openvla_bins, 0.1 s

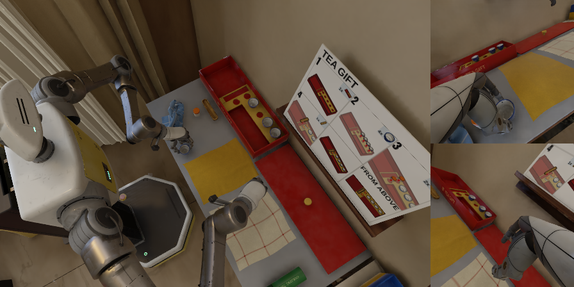R 137 177 990, 17 26 95, 63 -77 10, 35, tips 13 16 134, 16 86 136, 7 47 80, -11 43 71. L -138 24 1228, 17 59 79, -91 40 -11, 28, tips 13 -18 134, 16 -76 136, 7 -49 68, -11 -47 60. Base. Camera 1169, -6 -39 -92

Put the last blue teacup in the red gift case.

128 128 128 128 128 128 85 128 128 128 128 128 128 128 128 128 128 128 128 129 122 116 128 128 128 31 128 128 128 128 128 128 128 128 128 128 128 128 128 128 128
